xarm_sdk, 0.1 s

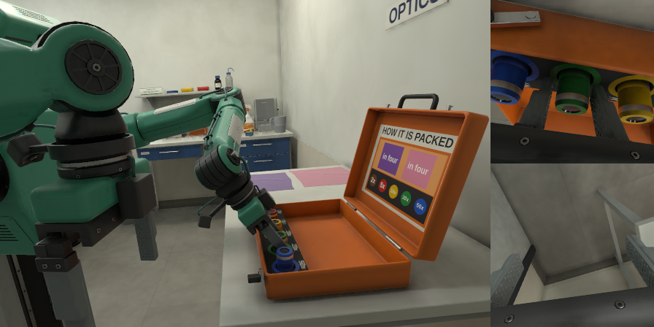R 451 -342 185, 0 0 -100, 0 100 0, 110. L 613 -44 63, 55 9 -83, -17 98 -1, 40. Base. Camera 622 -571 360, -13 96 -23, 99 12 -7
right.set_servo_cartesian([451.0, -341.7, 184.8, 179.9, -0.1, 180.0])
right.set_gripper_position(850)
left.set_servo_cartesian([612.8, -44.5, 62.8, -179.6, 34.2, -169.8])
left.set_gripper_position(311)
base.move(0.0, 0.0, 0.0)

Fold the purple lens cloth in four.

right.set_servo_cartesian([451.6, -334.8, 183.2, 179.9, -0.2, 178.0])
left.set_servo_cartesian([610.6, -44.6, 70.5, -179.6, 34.2, -169.9])
left.set_gripper_position(357)
